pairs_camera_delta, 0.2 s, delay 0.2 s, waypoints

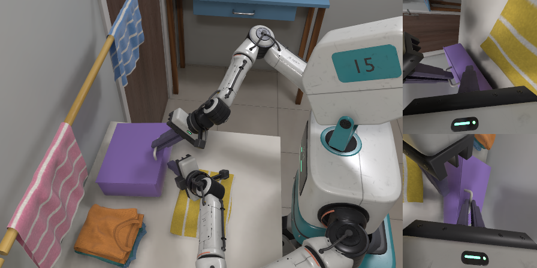R -143 37 1212, -73 39 57, -68 -55 -48, 7. L -96 102 1232, -47 -20 86, 27 89 36, 0. Base. Camera 1054, 0 -67 -74

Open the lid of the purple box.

R: position x=+1 y=+0 z=-1 rotation rx=+0.4 ry=-0.3 rz=+0.3 grip=-1 | L: position x=-5 y=+0 z=+0 rotation rx=+0.3 ry=-0.3 rz=+0.0 | base forward=+0 left=+0 turn_left=+0.0
